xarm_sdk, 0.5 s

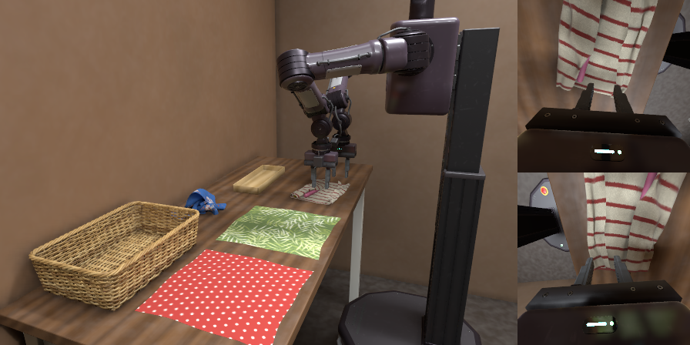R 295 -70 58, 0 0 -100, 100 0 0, 37. L 336 78 57, 0 0 -100, -100 1 0, 37. Base. Camera 28 1334 489, 38 -88 -29, -92 -39 -3
right.set_servo_cartesian([295.4, -70.4, 58.2, -179.7, 0.0, 89.9])
right.set_gripper_position(289)
left.set_servo_cartesian([336.2, 78.4, 57.2, -179.8, 0.0, -90.8])
left.set_gripper_position(283)
base.move(0.0, 0.0, 0.0)

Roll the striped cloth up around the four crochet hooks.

right.set_servo_cartesian([304.4, -71.0, 47.9, -179.9, 0.0, 89.9])
left.set_servo_cartesian([311.2, 81.5, 48.2, -179.9, 0.0, -89.9])
base.move(-0.1, 0.1, 0.0)
